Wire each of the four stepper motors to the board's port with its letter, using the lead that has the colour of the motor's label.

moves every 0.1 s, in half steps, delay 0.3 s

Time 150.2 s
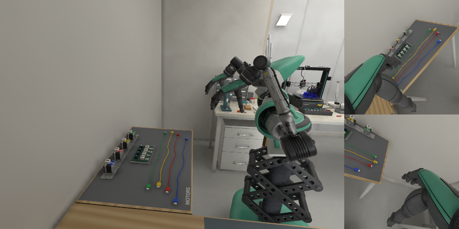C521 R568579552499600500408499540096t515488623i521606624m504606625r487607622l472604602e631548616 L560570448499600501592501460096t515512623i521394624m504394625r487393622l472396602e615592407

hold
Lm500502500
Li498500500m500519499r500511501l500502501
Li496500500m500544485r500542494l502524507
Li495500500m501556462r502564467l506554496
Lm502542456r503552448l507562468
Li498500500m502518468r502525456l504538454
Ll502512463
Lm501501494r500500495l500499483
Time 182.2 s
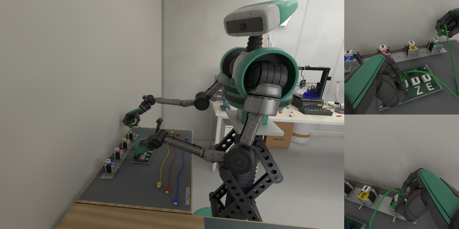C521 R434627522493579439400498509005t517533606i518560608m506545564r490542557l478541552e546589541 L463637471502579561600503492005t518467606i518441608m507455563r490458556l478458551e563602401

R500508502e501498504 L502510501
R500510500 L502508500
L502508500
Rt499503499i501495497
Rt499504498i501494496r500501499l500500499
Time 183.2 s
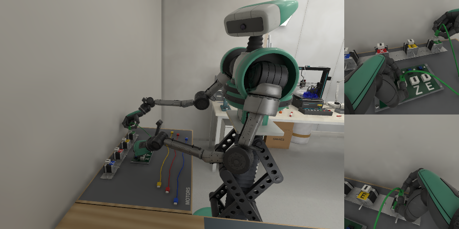C521 R434630521492578438400498510005t518533606i518560607m506545563r490543556l478541551e545588542 L463640472502579562600503492005t518467606i518441608m507455563r490458556l478458551e561602400

R500506498500494500500t503524485i504477483m500500499r500501499l500500499 L500510500500510498500t503475484i504524483m500500499
R500508498500496500500 L500512500m500500499l500500499
R501512498i505477484 L502514500r499500499
R501514498 L502516501
R501516498 L502518501
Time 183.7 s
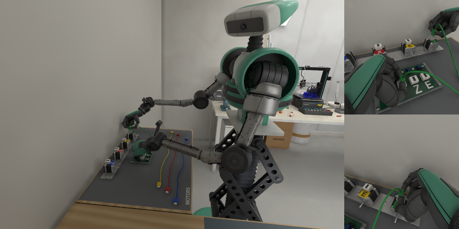C521 R434630521495578438400497505004t518533606i519560607m506545564r490543556l478541551e544587542 L463640472506578562599503486004t518467607i519441608m507455563r490457557l479458552e559601398

R501518498 L502518501
R501518496 L502516501
hold
hold
hold
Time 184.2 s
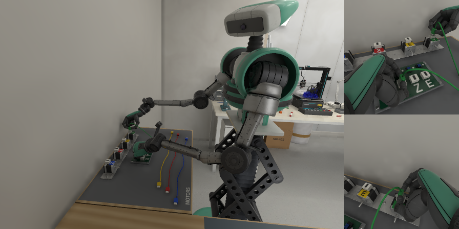C521 R434630521495578438400497505004t519533606i518560607m506545563r490543556l478541551e543587542 L463642472506579562599503486004t519467607i518441608m507455563r489457556l478458551e558601398

L502508501
hold
hold
hold
hold
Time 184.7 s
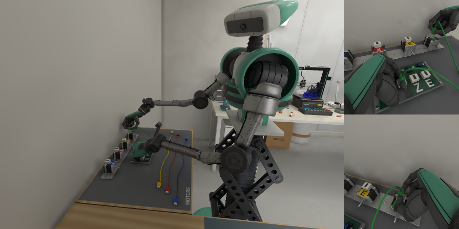C521 R434631521495578438400497505004t520533606i518559607m506545563r490543556l478541551e543587541 L463642472506579562599503486004t519467607i518441608m507455563r489457556l478458551e558601398

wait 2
R503508497t500525484l500501500 L502506501
R503504497t500519489i504482489 L502504501t500480488i504519487
R501502498t499507497i501493497l501500500 L502502501t500493497i501507497
Rt500499500i500500499l500499500 L502500500t500501500i500499500
R501500498t500498500i500501500 Lt500502500
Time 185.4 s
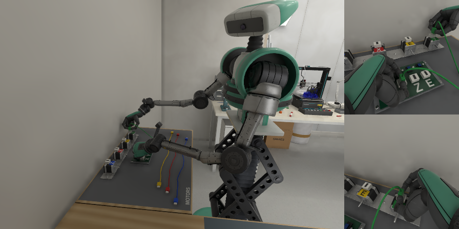C521 R434631521495578438400497505004t519533606i518560607m506545563r490543556l478541551e543587541 L463642472506579562599503486004t519467607i518441608m507455563r489457556l478458551e558601398

Rt501497500i500502500 Lt500503500i500498500
R502498500t501497500i500502500 L500498502t500503500i500498500
R500494500t500496500i499504500 L500494502t500504500i499494500m500500502r500501501l500501501
R500486500t500498500 L500482500t499502500i499495499m500501506r500500503
R501478498t499499500m500499504r500499502l501500501 L500474500i500497499m500502507r500501504l501502505
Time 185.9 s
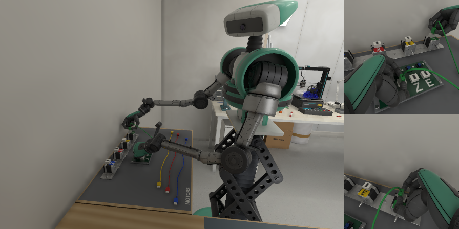C521 R434631521495578438400498505007t519531607i518561607m506545563r490543556l478541551e544587542 L463642472507579561599503486007t519469607i518439609m507455563r489457556l478458551e558601398

R501476498t499500500m500500506r500498506l501499505 L500470500m500501507r501503504l501501504
R500476500t498501500m500500506r500499504 L500472500i500501500m500500505r500502506l501501506
R500484500m500500506r500498506l500499503 L500482500m500500504r500501505
Rm500499505r500499505l501498503 Ll500501504
Rm500499504r500498503l501499503 Lr500500502l500500502
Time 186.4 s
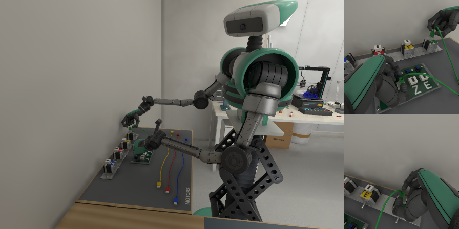C521 R434628520495578438400498505012t519528606i518565607m506544565r490543557l478541551e544587542 L463638473507579561599503486012t518472607i518434608m507457569r490458559l478460554e558601398

Rm500500502r500500502
Rt500503500i500498501m500500501r500500501l500501502 L502500500t499497500i500503500r500500501
Rt500505500i501496501 L502502501t500495500i501505500
R501502498i501495500 L502504501t500495500i501505500
Ri501495500l500500501 L502504501i501505500
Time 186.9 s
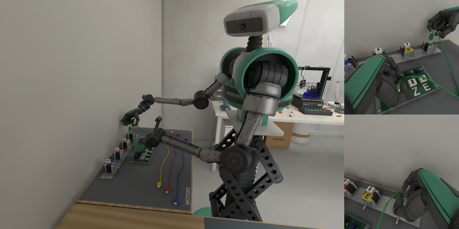C521 R434626520495578438400498505010t518529606i518565607m506543573r490540565l479539558e545587543 L463636473507579561599503486011t518472607i517435608m507457574r490460566l478461560e558601398

Ri500495500 Li500504500
R500500500t500501500 Lt500499500i500503500
R500502500t500502500 L500502500t500498500
R500506500t500503500 L500506500t500497500
R500510500t500501499i501497499l500500499 L500510500t500499499i501502499
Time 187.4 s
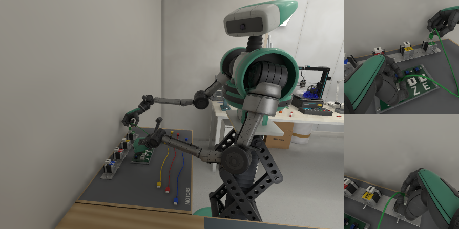C521 R434626520495578438400498505002t518534607i519559608m506543574r490540566l479539560e545587542 L463636473507579561599503486002t518466607i519441608m507457574r490460566l478461560e559601398

R500510500t500501500l501500500 L500510500i500502500
R500512502t500503500i501495500 L500510500t500497500i501505500
R500514502 L500510500
R500516500i500496500 L500514498t499497501i500504501
R500520500t499503500i500496500 L500518498t499497501i500504500
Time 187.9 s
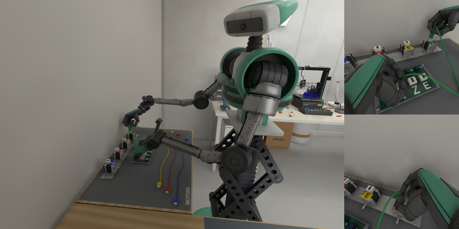C521 R434627520495578438400497504000t518536606i519555607m506543574r490540566l479539559e544587542 L463638473507579562599503486000t518464606i519444607m507457574r490460566l478461560e559601398

R500524502t499501499i500499499 L500520498498502499500i500504499
R500528502t499505498i500495498m500500498r500500498l500500498 L502522500t499496500i499500500
R502530501t499508496i501492496m500500497r500500497 L502526500t499498498i500503498
R502528500t500509496i502492496m500500497l500500497 L502528500t499495497i501507497m500500498r500500497l501500498
R502530500m500500497r500500497 L500530500t500492495i502510495m500500497
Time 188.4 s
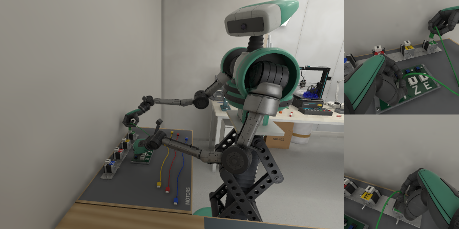C521 R434627520494578438400496505000t519538606i519552607m506543574r490540566l479539560e544587542 L463638473506578562599504485000t519461607i519447608m507457574r490460566l478461560e558601398

Rm500500497r500500497l501500498 L501530498t500491496m500500497r500500497l501500497
Rm500500497l501501498 Lm500500497r500500497
Rm500500497r500500497l501501498 Lm500500497l501500498
Rm500500497l500500498 Lm500500497r500500497l500500498
hold
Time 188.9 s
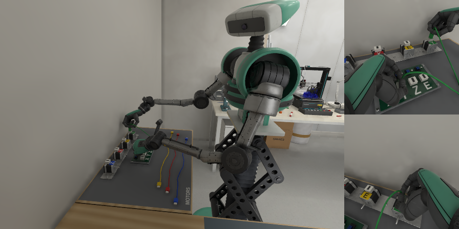C521 R434628520494578438400496505000t519539605i519552606m507544569r490540561l479539556e543587541 L463638473506578562599505485000t519461605i519448607m507457571r490460563l479461557e558601398

R502526501m500500497r500501498l500500498 L502526500m500500497r500499497l500500498
R502516500 L502514500
R500504500 L502504500m500500497r500499497l500499498
R500498500m500501498r499501498l500501499 L500496500m500500497l500499498
R500494500 L500492500m500499498r500499498
Rr499501499 Ll500499498
Ri502492495r500502499l500501499 Lt500492495i502508495m500499499r500499499
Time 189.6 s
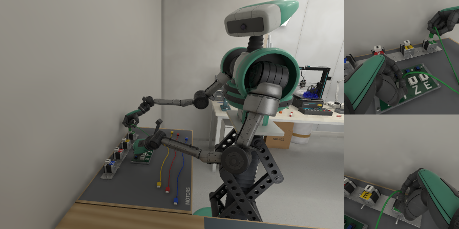C521 R433628520495578438400497505000t519539605i519552606m507544564r491541558l479540552e544587542 L463638473507579561599503485000t519461606i519448607m507457565r490459558l479460553e558601398

Rt499506497i501494497 Lt499495497i501506497r499499499l500499499
Rt499503498i501496498 Li501505497r499499500
Rm500500501
Rt499504498 Lm500500501l501500501
R502496500r500500501l500500501 L502494500
R502494500 L502492500t500495497
hold
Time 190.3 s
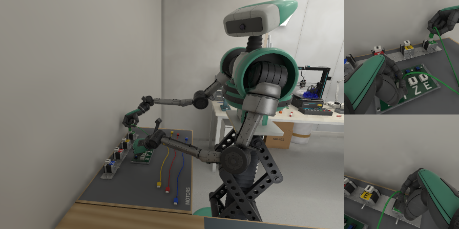C521 R433628520495578438400498505000t519538606i519552608m507545563r490543556l478542551e544587542 L463638473507579561599503485000t518461607i519448608m507455563r490458556l478458551e558601398

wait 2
Rt499503498i500498498m500500501r500499501l501499501 Lt501497498i501503498m500500501r500500501l500500501
Rt499497499i499504499m500499505r500498504l500500502 Lt501503499i500496499m499499504r500500503l501502503
Rt499492500i498511500m499501507r500498506l500499504 Lt500508500i498489500m500503506r501502508l501502506
Rt500490501i499512500m499499509r500499504l501498506 L502498500t500510501i498487499m499501509l500501504
Rt500492502i499510501l501498505 Lt500509502r500501505l500500502
Rt500496500m500499504r500500502 Lt500504500l500500502
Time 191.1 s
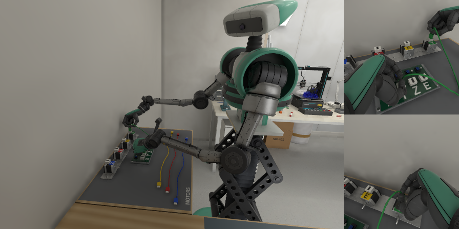C521 R433627520495578438400498505000t518538606i519553608m507544565r490542558l478541553e544587542 L463637473507579561599503485000t517462607i519447608m507455565r490458558l478459553e558601398

Rt500499499l500500502 Li500499500r500500502
Rr500500502 Lm500500501
Rr500500502 Ll500500501
Ri500499500
R502502500
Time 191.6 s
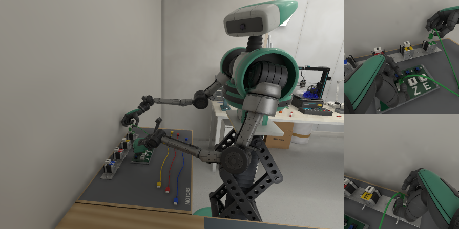C521 R434627520495578438400498505012t517528607i518566608m506543574r490541563l479539559e544587542 L463637473507579561599503485012t517472607i517434607m506456574r490459565l478460557e558601398

Rr500499501 Ll501501501
R500492508 L498492492
R501474520 L499478480
R507456537 L501458463498500500500
R518446549504500499500 L507444451496500501500
R536442555514500499500 L513434441486498501500
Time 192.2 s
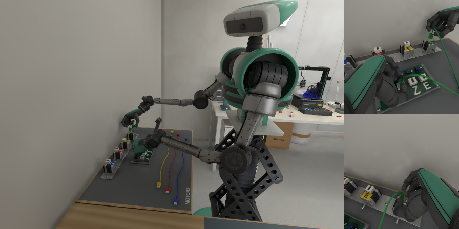C521 R434627520495578438400498505011t518528606i518565608m506543574r490540566l479539560e544587542 L463636472507579561599503485011t517472607i518434608m506457574r490459566l479461560e558601397

R557444552524500496500 L524432437474500502500
R574456534532500497500 L530440433466500504500
R585474511536500496500 L533460433462500505500
R586490490538500495500 L531478433462500505500
R582500483538500495500 L530490435462500505500
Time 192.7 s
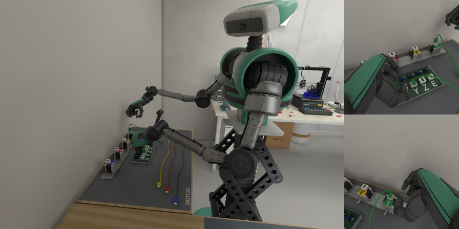C521 R441614533496584446400498505011t518528606i518565608m506543574r490540566l479539560e550588551 L466623459506585553599503485011t517472607i518434608m506457574r490459566l479461560e560598388

R575502480538502495500 L527498438462500503500
R572504481538502495500 L525502441462500503500
R569504480538500495500 L526502443462500503500
R569504480537500493500 L526504447462500505500
R567504480539502493500 L524504447462498505500
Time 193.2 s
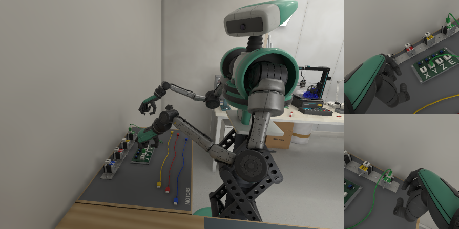C521 R462611533498597476400499506011t518528606i518565608m506543574r490540566l479539560e567591559 L474617441501597522599502485011t517472607i518434608m506457574r490459566l479461560e562594376

R567504480540502495500 L524504447462498505500
R568504482538500495500 L524504447462500503500
R568504482538500495500 L524504447462500503500
R566506482538502495500 L524504447464500504500
R567506480540502495500 L526506445464498504500
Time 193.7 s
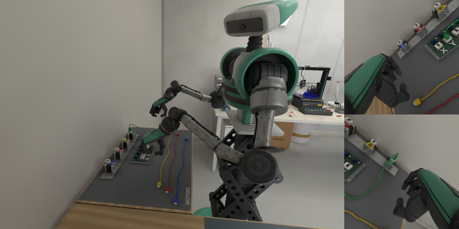C521 R480612529501599511400500508011t518528606i518565608m506543574r490540566l479539560e574592562 L480618425497599488599501486011t517472607i518434608m506457574r490459566l479461560e565589369

R569510480539500493500 L526508445462498505500
R572514481539500493500 L527510442462500503500
R572526483538502495500 L534514445462500503500
R570536483538502495500 L541522447462498505500
R568552484538502495500e531522468 L549538456462498505500
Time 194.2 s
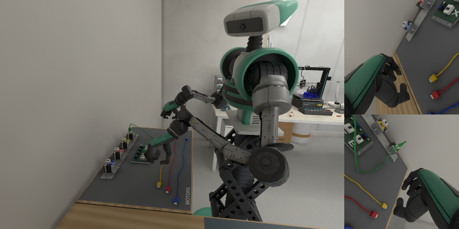C521 R498614526505590543400500510011t518528606i518565608m506543574r490540566l479539560e577592562 L486619410494590456599501487011t517472607i518434608m506457574r490459566l479461560e568584362

R563566487536502496500e556532452 L555552464464498504500
R555572489532502497500e568530447 L557556478468500503500
R545568491526500496500e562522450 L553554492474500502500
R534556494516500498500e554514460 L543546500484500502500
R526544498508500498500e548508470 L533538502492500500500
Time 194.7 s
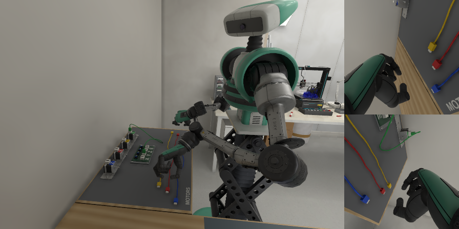C521 R516624523509571570401500512011t518528606i518565608m506543574r490540566l479539560e584597556 L497627396491570429599500488011t517472607i518434608m506457574r490459566l479461560e574580357

R516526500e533504482 L521522501
hold
R500502500 L502502500
hold
hold
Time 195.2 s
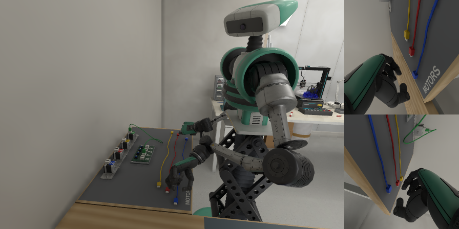C521 R524637522511560579401501513011t518528606i518565608m506543574r490540566l479539560e597600547 L508637395490560420599500487011t517472607i518434608m506457574r490459566l479461560e578583360

hold
L500500500
R498502500 L500502500
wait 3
R497510505e510500491 L492512494
R492524510500500502500e519502485 L485526487500502502500
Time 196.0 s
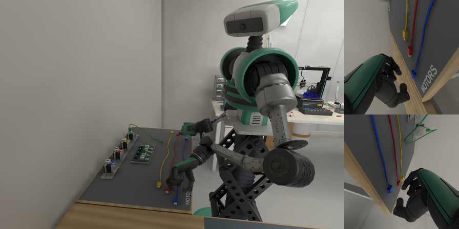C521 R524638522510560579401501513011t518528606i518565608m506543574r490540566l479539560e597601546 L508638395490560420599499488011t517472607i518434608m506457574r490459566l479461560e579583360

R492534510e516502488 L484536485
R496534507t500503500i500497500 L489538490t500497500i500503500
R497528505t500505500i500494500 L493532496t500495500i500505500
R499520502 L498522499
R500510500t500503500i501494500 L500510500i501505500
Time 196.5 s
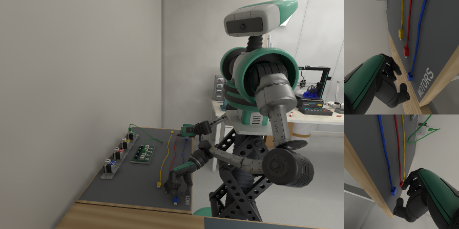C521 R523642524510560579401500513011t518528606i518565608m506543574r490540566l479539560e600601544 L506642393489560421599500487011t517472607i518434608m506457574r490459566l479461560e578583360

Rt500498500i500499499 Lt500498500i501505500
Rt500500499i500497498m500500499r500500499l500500499 Lt501502499i500502499
Rt501503498i501495497m500500497r500500497l500500497 Lt501499498i501503498m500500498r500500498l500499498
Ri501496498l501500497 Lt501496497i501505497m500500497r500500497l500500497
Rt500502499i500497499m500500497r500500497 Lm500500497l501500497
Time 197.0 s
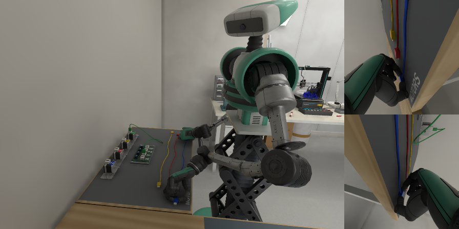C521 R522646525510560579401500513005t517532607i518560609m506543574r490540566l479539560e600601544 L505647392489560421599500487005t517467607i518439608m506457574r490459566l479461560e578585361

Rt500502499m500500497r500500497l501501498 Lt501495499i501506498m500500497r500500497l501500497
Rm500500497l500500498 Lm500500497r500500497
R500496500i501496498m500500497r500501498l500500498 L502498501t501494498i501508497m500500497l500500498
R498480500t500502499i501495498m500500497r500501498l500500498 L501482504502500500500t501492497i502509496m500500497r499500497l500500498
R498456500496500501500m500500497r500501498l500501498 L496460507504500499500t500493497i501508496m500500497l500500498
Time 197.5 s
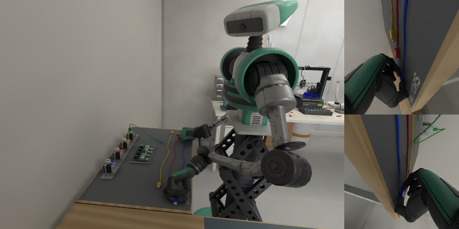C521 R522646524510560579401500513004t518532606i518559608m506543570r490540562l479540556e600601544 L505647392489560421599500487004t518467605i518440607m506457571r491460563l479461556e578585361

R499432502486500501500t500503499r500501498l500501498 L478438513514500499500t500496498i500505497m500500497r500500497l500499498
R499414502476500502500t500503498m500501498r499501498l500501498 L463430519524500498500t500497499i500504498m500500497r500499497l500499498e479476480
R492410500468500503500i501494497m500501498r499501498 L445432521532500497500m500499498r500499498
R481414496464500504500t500505498i501493497 L435442521536498496500r500499499l500499499
R469426491462500505500t500505497i501492496r500501498l500501499 L433454522540498497500r500498499
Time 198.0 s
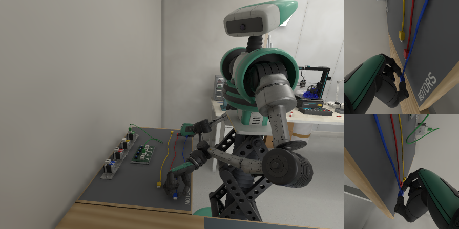C521 R522638524509564576401500512004t518533606i518560608m506544565r490541559l479541553e601600546 L503640394489564424599500487004t518467606i518440608m506457566r490460559l479460553e578583359

R460438487460500505500t501506497i502491496m500501499e480508492 L435460519540498497500
R453452482460498505500t501507496i502491495r500501499 L438462517540500497500
R448462481462498505500 L440464516540500497500t500496498i501505497m500499499l500499500
R448470479462500505500 L442466516538498497500
R448476479462500505500t500508496i501490495 L444470513538498497500
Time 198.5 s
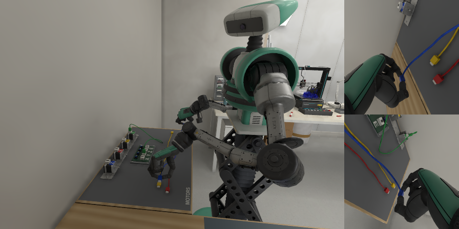C521 R517619522506585552401500512004t518533606i518559608m506545563r490542556l478542551e601600547 L488627400492585448599502488004t518467606i518440608m506456564r490458557l478459551e571579357

R445482478460500505500 L444474515540500497500t500497499
R445486478460500505500 L444476515540500497500t500497498
R447492477460500505500 L443480518541498499500
R447496477463500507500e473502492 L441484518539498499500t501496498i501506497
R447504476463500507500e473498508 L441490520538498497500t500495498
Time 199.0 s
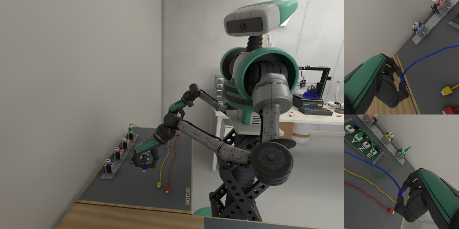C521 R503612515502598520401500510005t518533606i518559609m506546563r490543556l478542551e593603539 L473619405496598481599502490005t518467606i518440608m506455563r490457557l478458551e565579358

R445508474460500505500e476500504 L440494522540500497500t500494497i501508496
R446516472460500505500e479498507 L436500523540500497500t500493497r499500499
R446522470460500505500e483498506 L434502524538498497500t501492496i502509495
R446528470460500505500e484498504 L432506526538498497500
R443536466460500505500e483496508 L429508531539498499500t501491496i502510495
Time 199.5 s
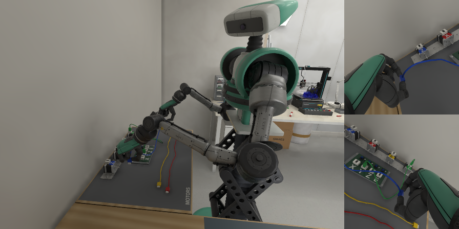C521 R490611508498599489400500510005t518533606i518559609m506546563r490543556l478542551e585604537 L459615411498599513600503492005t518467606i518440608m506455563r490457557l478458551e557582364

R442548462463500507500e482498500 L422516537538498497500
R444558462466500506500e480498501 L421524541534498498500
R454564463474500504500e479496505 L432532543524498498500
R466562471484500504500 L448538541515498501500
R478552476 L467536534
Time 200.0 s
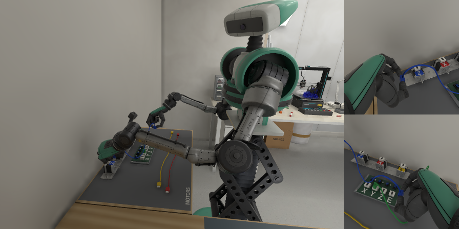C521 R474619497495587452400499509005t518533606i518559609m506546563r490543556l478542551e580603538 L439616420501587549600502493005t518467606i519440608m506455563r489457556l478458551e545585376

R488542482e487498497 L483532525500500500500
R495522489e491498506 L493518512
R500508498 Lt500494497i501508496
Lt500496498i501505497
hold
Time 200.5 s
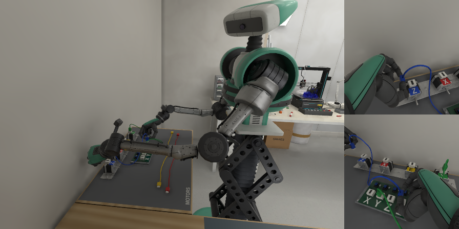C521 R465632489493580440400498509005t518533606i518559609m506546563r490543556l478542551e575602537 L426625430502580560600502494005t518467606i518440608m506455563r489457556l478458551e533584389

hold
hold
hold
R497504488498500500500 L501504512
R496510474e491498498 L502506524502500501500
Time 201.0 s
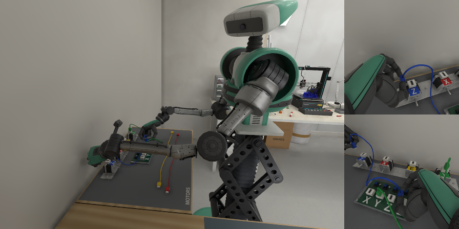C521 R464633489493580441400498509005t518533606i518559609m506546563r490543556l478542551e574602538 L426626431502580560600502494005t518467606i519440608m506455563r489457556l478458551e533584389

R496512466499500502500e489496505 L503510532504500501500
R495514470499500502500 L503510530
R496516476497500503500t500509495i502489494 L504512524502502500500
R498516484 L502514516
R500514492 L501512506502500500500
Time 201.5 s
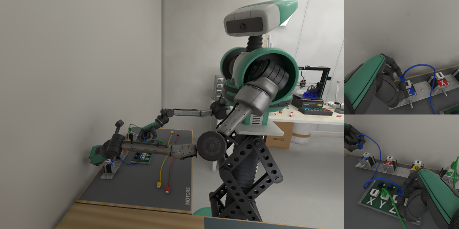C521 R464636484492579440400497509005t518533606i518559609m506546563r490543556l478542551e573602538 L426627435501579561600503494005t518467606i519440608m506455563r489457556l478458551e533585391

R500510498 L500510502
R500510500 L500510500
R502510500 L500508500
R502510500 L500506500
Li501507497
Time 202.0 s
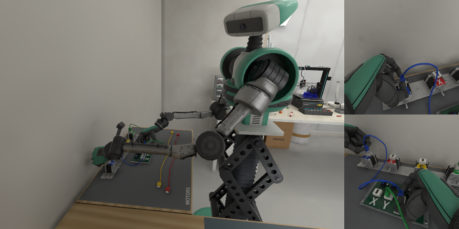C521 R463639481491578439400496509005t518533606i518559609m506546563r490543556l478542551e572602536 L427630438502578562600503494005t518467606i519440608m506455563r489457556l478458551e533586394

Lt500495498i501508496
Lt500494498i501509496
Lt500493497
Lt500492497i502510495
Lt500491496i502511494
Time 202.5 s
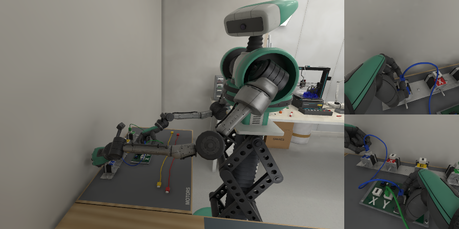C521 R463639481491578439400496509005t518533606i518559608m506546563r490543556l478542551e572602536 L427631438502578562600503494005t518467606i518440608m506455563r489457556l478458551e533586394

hold
hold
hold
hold
R502500500
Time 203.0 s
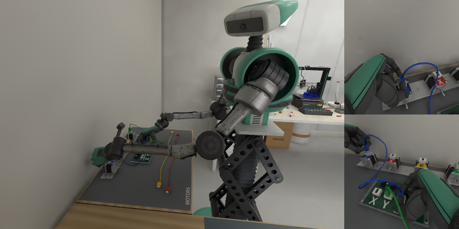C521 R463639481491578439400496509005t518533606i518559608m506546563r490543556l478542551e572602536 L426631438502578562600503494005t518467606i518440608m506455563r489457556l478458551e533586394

R502498501
R502498501
hold
R502504500
R500508500
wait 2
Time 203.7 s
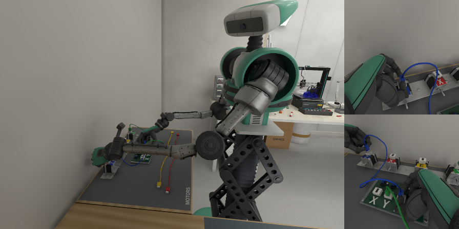C521 R464639481491579439400496509005t518533606i518559609m506546563r490543556l478542551e573602536 L426631438502578562600503494005t518467606i518440608m506455563r489457556l478458551e533586394

hold
hold
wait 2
R501504498500496500500t501515492i503483490m500499501 L500504500500504500500t501485493i503516490m500501501r500500501
R499504496500494500500t503523486i506476483 L500506500500508500500t502477487i505523484
R499506496500492500500t503525485i506475482 L500506502500510500500t502476485i505524482
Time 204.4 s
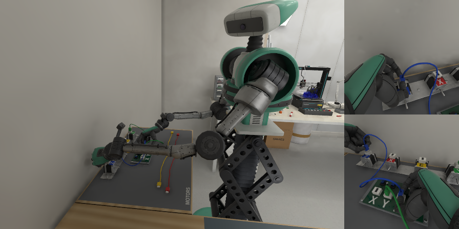C521 R463640481491578439400496509005t518533606i518559609m506546563r490543556l478542551e573602536 L426631438502578562600503494005t518467606i518440608m506455563r489457556l478458551e533586394

R499508496500492500500t503525484m500500499 L500506502500510500500t502475485m500500499r500500499
R501510498i506475481 L500510502500508498500t503475485
R501512496 L500512502i505524482
R501514496 L502514501
R503516495 L502516501
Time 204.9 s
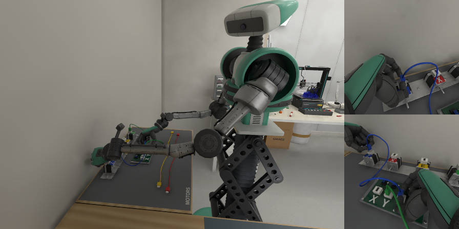C521 R463640481494579438400495504004t519533606i518559609m506545564r490543556l478542551e571601538 L427631438505578562599503488004t518467606i519441608m506456564r490457557l478458551e531584395

R503518495 L503518503
R503520495 L503518503
hold
R503518495
hold
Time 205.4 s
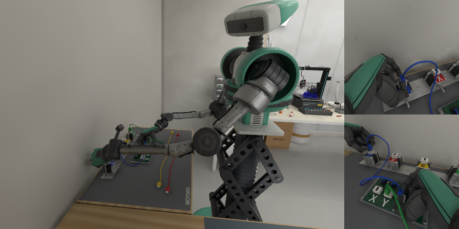C521 R463640481494578438400495504004t520533606i518559608m506545563r490543556l478542551e571601538 L427632438506578562599503487004t518467607i518440608m506455563r490457556l478458551e530584396

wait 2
R503520495
hold
R503522495
R503516495
R503514497
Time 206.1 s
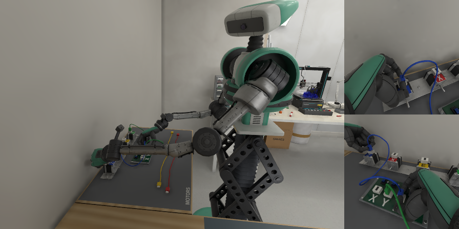C521 R463641481494578438400495504004t520533606i518559608m506545563r490543556l478542551e571601538 L427632438506578562599503487004t518467607i518440608m506455563r490457556l478458551e530584396

hold
hold
hold
hold
R502508500 L502506501
